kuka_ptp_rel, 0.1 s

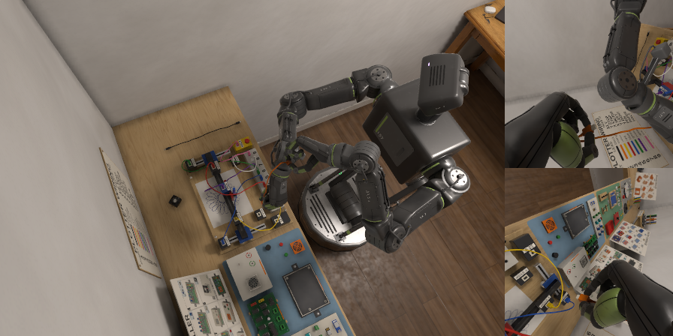R joints 77 14 -55 81 62 -80 -50, 604 -3 254, 59 -17 -79, -2 97 -23, 0, tips 15 36 123, 16 59 124, 6 44 71, -10 40 63, -21 39 57. L joints 97 12 -41 87 64 -86 -42, 546 -11 515, 80 0 -61, 0 100 0, 2, tips 17 -34 106, 18 -57 108, 6 -45 63, -10 -43 56, -22 -41 51. Torso joints 457. Base. Camera 823 289 1424, -19 -33 -92, -91 42 3

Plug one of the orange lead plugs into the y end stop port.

R: GRIP(0.0)
R: SET_thumb({thumb_x -0.1, thumb_y -1.9, thumb_z 1.1})
R: SET_index({index_x 0.0, index_y 2.6, index_z 1.1})
R: SET_middle({middle_x 0.1, middle_y 0.0, middle_z -1.4})
R: SET_ring({ring_x 0.1, ring_y -0.1, ring_z -1.1})
L: GRIP(0.4)
